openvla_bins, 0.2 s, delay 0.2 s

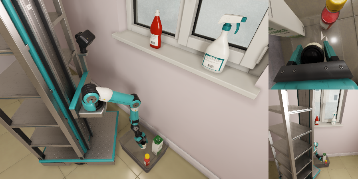R 88 506 1406, 43 87 23, -72 49 -50, 59. Camera 1452, -3 -74 -67

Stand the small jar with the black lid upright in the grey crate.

128 138 138 128 128 128 152
